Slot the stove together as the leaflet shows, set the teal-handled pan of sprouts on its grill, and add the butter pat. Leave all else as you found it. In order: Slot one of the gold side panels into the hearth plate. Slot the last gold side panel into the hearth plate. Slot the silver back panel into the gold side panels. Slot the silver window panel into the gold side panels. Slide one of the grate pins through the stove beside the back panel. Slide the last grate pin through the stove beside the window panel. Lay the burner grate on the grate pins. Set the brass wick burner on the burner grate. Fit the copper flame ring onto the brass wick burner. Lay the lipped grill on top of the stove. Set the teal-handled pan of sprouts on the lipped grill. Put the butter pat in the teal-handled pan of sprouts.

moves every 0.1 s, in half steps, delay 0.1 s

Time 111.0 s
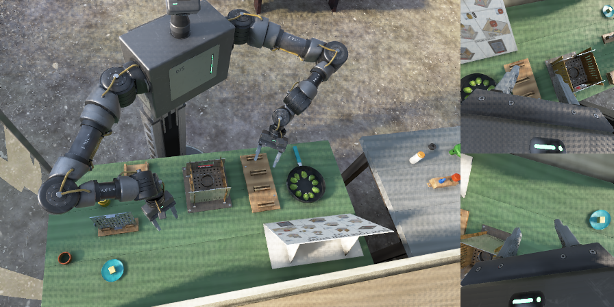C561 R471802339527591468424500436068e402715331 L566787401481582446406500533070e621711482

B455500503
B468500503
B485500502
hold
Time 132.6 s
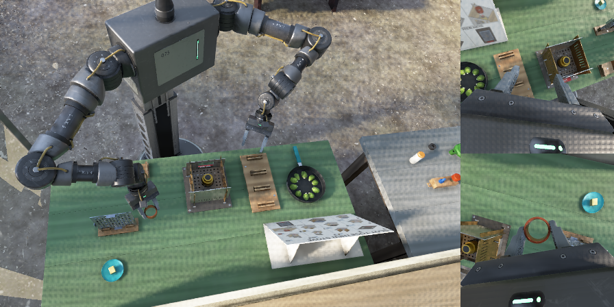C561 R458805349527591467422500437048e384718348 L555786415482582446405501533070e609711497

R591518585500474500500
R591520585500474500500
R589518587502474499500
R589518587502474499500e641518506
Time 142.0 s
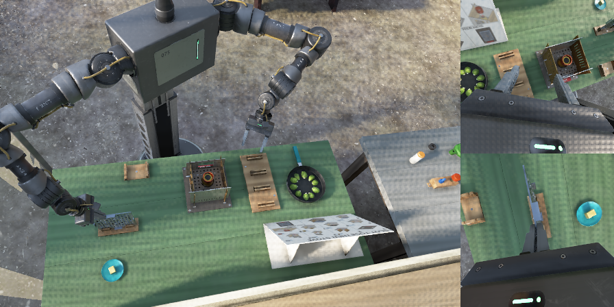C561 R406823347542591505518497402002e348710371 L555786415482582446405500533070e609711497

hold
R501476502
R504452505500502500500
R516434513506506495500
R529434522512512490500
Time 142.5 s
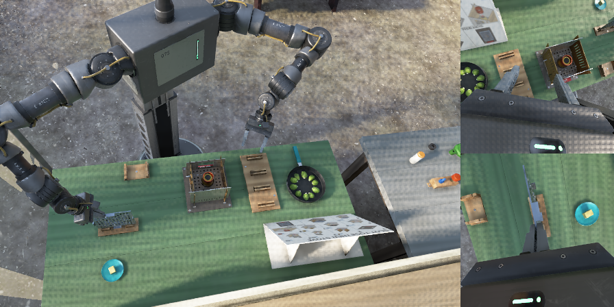C561 R407818348542591505517497402002e347708373 L554786415482582446405500533070e609711497

R547442534518518484500
R556452539521522482500
R562460542526524481500
R563460543526524481500
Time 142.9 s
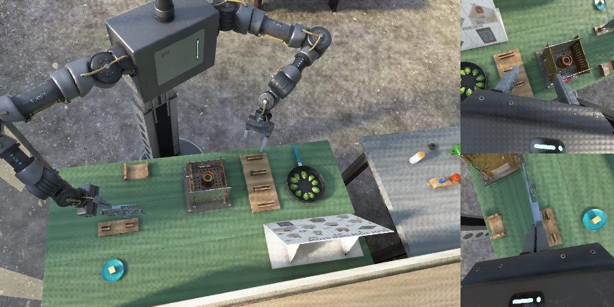C561 R416807354551585510505509401002e344705376 L555786415482582446405501533070e609711497

R563460543526524481500
R562460545526524481500
R562460545527524480500
R562458542527524480500e498508504
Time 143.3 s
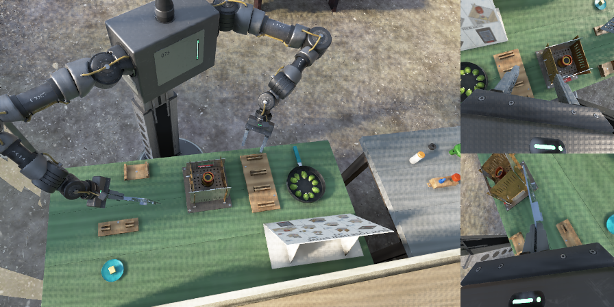C561 R428800363563576515490527404002e344704377 L555786415482582446405500533070e609711497

R561458540526524481500
R563458541526524481500
R562464542527524480500
R562470542527524480500
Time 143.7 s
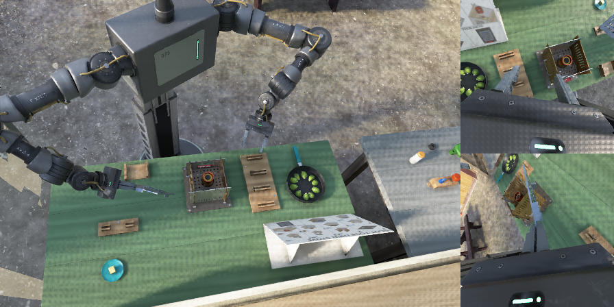C561 R442792372576563516478547415002e344705377 L554786415482582446405501533070e609711497

R561478540526526481500
R561486540526524481500
R559496539527524480500
R561506540527524480500
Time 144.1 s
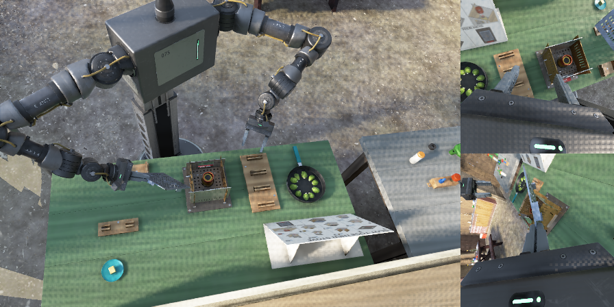C561 R452789378584552512472562427002e346709374 L555786415482582446405501533070e609711497

R558516540526524481500
R559524542526522481500
R558530540527522480500
R559532539527524480500e572604473
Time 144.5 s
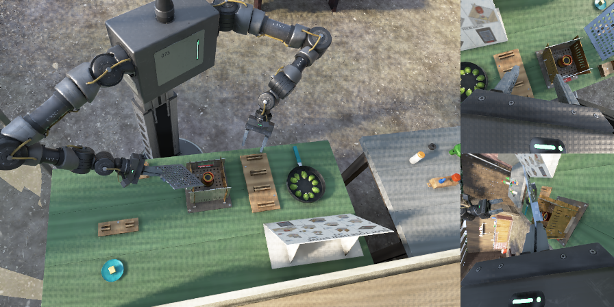C561 R464793386592540505469577444002e355721366 L555786415482582446405501533070e609711497

R559534539526524481500
R559534539524524479500
R559534539524524479500
R558534537526524478500
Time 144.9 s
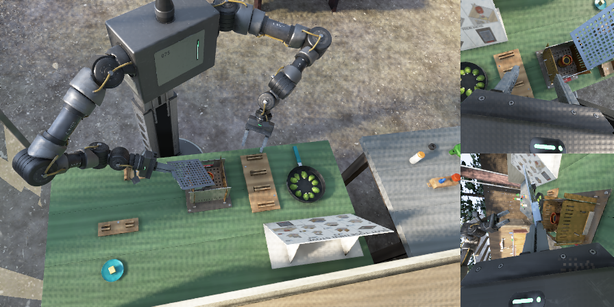C561 R476800393596528495472589464002e369742363 L555786415482582446405500533070e609711497

R558534537526522481500
R558532537524522479500
R558532537524524479500e565602558
R553534534523522481500
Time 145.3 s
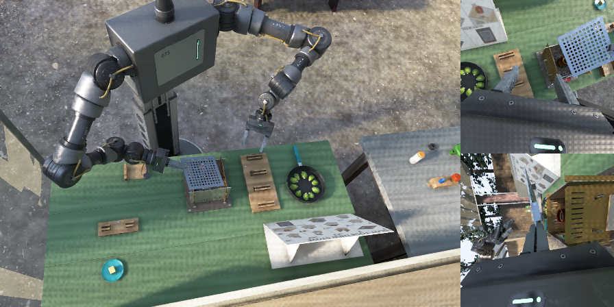C561 R487807400597518483479597485002e381764371 L555786415482582446405501533070e609711497

R538536526517516486500
R521538516511510491500
R509526508
R503510503
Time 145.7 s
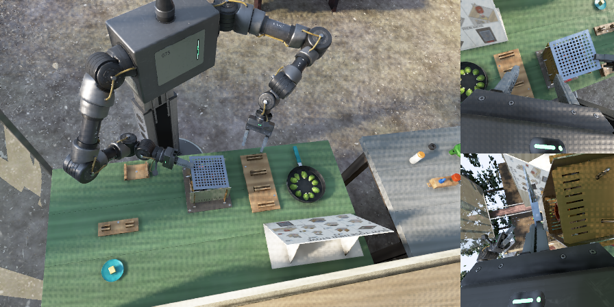C561 R494815405596513474486599498002e390778381 L555786416482582446405500533070e609711497

hold
hold
R500496500499500496500
hold
R500498500499500496500
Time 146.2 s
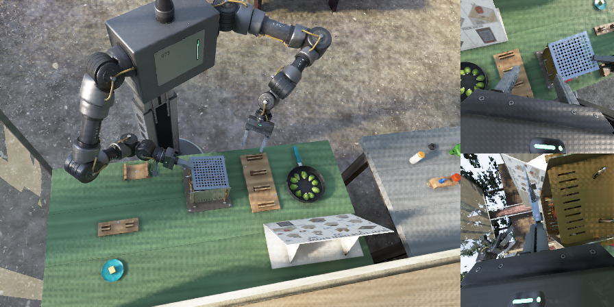C561 R494815405596513474486599498002e391779382 L555786415482582446405500533070e609711497

hold
hold
hold
R498504501
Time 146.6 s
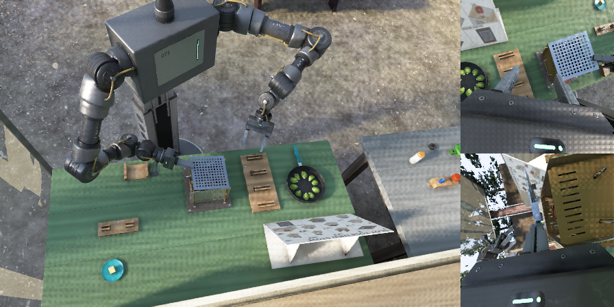C561 R494815405596512474486599498002e391779382 L555786415482582446405500533070e609711497

R497512503
R498516501497498497500
R498516501
R497512500
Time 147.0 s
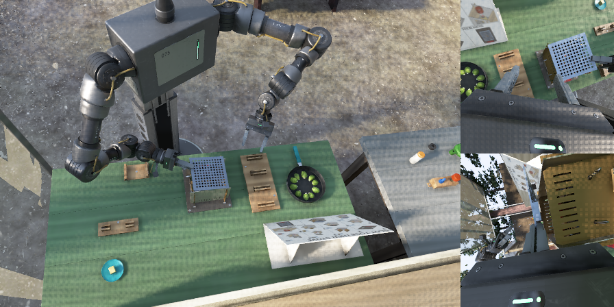C561 R494818405596512475487599497002e391780383 L555786415482582446405500533070e609711497

R497512500
R497506500
hold
hold
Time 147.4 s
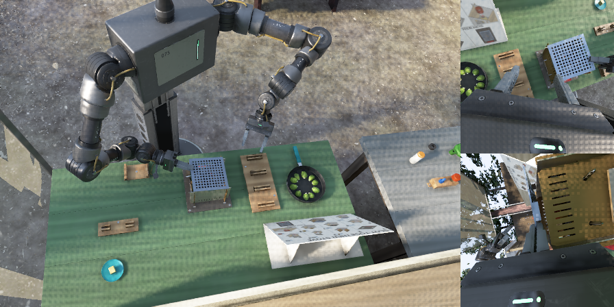C561 R493820405596511475488599497002e391781384 L555786415482582446405500533070e609711497

hold
R500500500500500503511
hold
hold
R497500500
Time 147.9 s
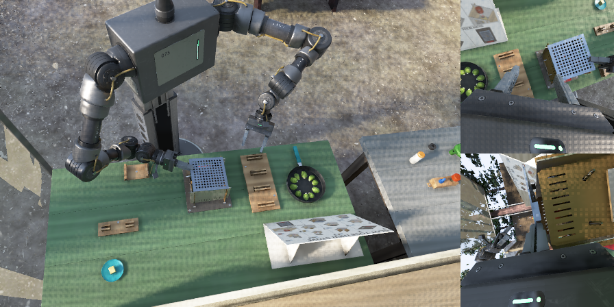C561 R493820405596512475487599498008e391781384 L555786415482582446405500533070e609711497

hold
hold
hold
R494498500
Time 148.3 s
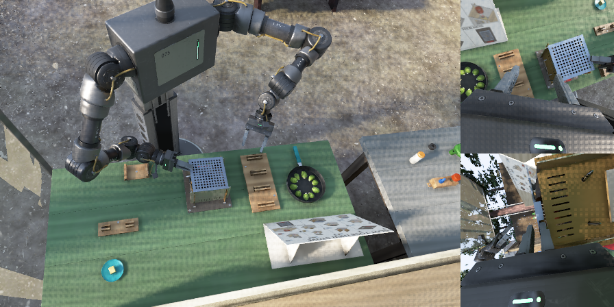C561 R493820405596512475487599497013e391780384 L555786415482582446405500533070e609711497

R486498499
R479496497
R479496497
hold
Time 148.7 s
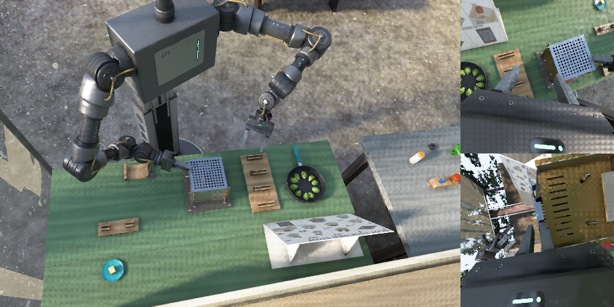C561 R491820404596512475487599497013e389780384 L555786415482582446405500533070e609711497

hold
R497498500
hold
hold
hold
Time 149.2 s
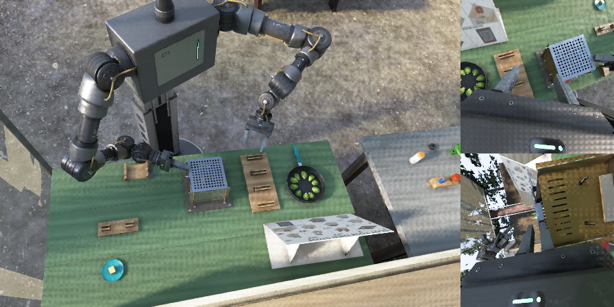C561 R490820404596512475487599497013e388779383 L555786415482582446405500533070e609711497

R498500501
R498504501
R498508501
R498512501e508504501
R500512500
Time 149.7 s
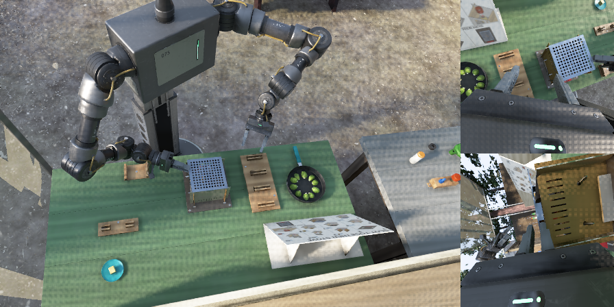C561 R489821404596512475487599497013e388779384 L555786415482582446405500533070e609711497

R500512500
R499512498
R498510501
hold
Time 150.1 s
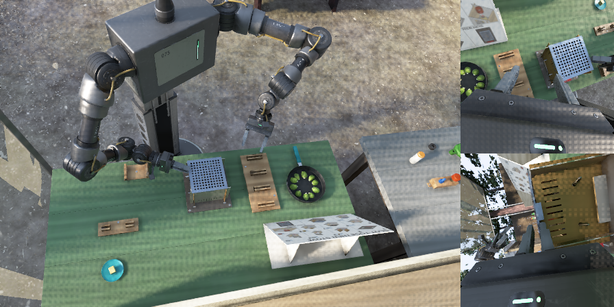C561 R489823404596512475487599497013e389780384 L555786415482582446405500533070e609711497

hold
R500500500
hold
R499500498
R492500499
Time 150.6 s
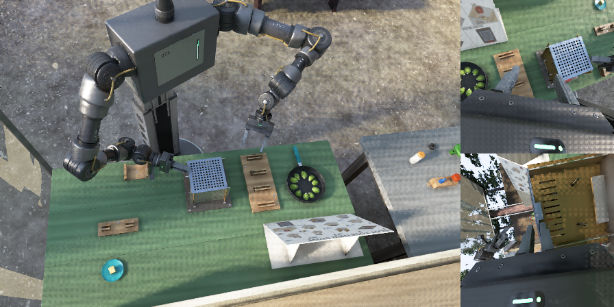C561 R489824404596512475487599497013e389780384 L555786415482582446405500533070e609711497

R485502497
R485510497
R490516498
R500516500
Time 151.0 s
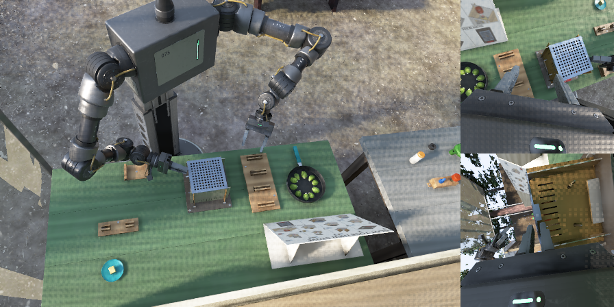C561 R487825403596512475487599497013e388780384 L555786415482582446405501533070e609711497

R507510502
R510504502
R510502502
hold
